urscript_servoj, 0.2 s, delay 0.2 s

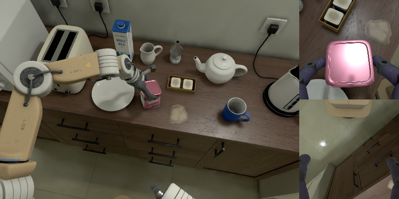R joints 151 -17 -125 80 -39 63 109, 346 15 248, 0 0 -100, 0 100 0, 126, tips 0 -74 146, 0 74 147. L joints 123 47 -133 76 -48 17 -160, 565 424 129, 44 -12 -89, -26 -97 0, 75, tips 0 46 146, 0 -45 146. Torso joints 442. Camera 301 32 952, 25 38 -89, 82 -57 -1
servoj([2.6387, -0.2889, -2.1765, 1.4007, -0.6864, 1.1040, 1.9041]) # right
rq_move(0) # right
set_thumb([0.000, -0.074, 0.146]) # right
set_index([0.000, 0.074, 0.147]) # right
servoj([2.1532, 0.8161, -2.3268, 1.3332, -0.8304, 0.3003, -2.7966]) # left
rq_move(104) # left
set_thumb([0.000, 0.046, 0.146]) # left
set_index([0.000, -0.045, 0.146]) # left
set_torso([0.442])

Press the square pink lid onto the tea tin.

servoj([2.1431, 1.0279, -2.2966, 1.5721, -0.6637, 0.0713, -2.8135]) # left
rq_move(135) # left
set_thumb([0.000, 0.014, 0.139]) # left
set_index([0.000, 0.003, 0.132]) # left
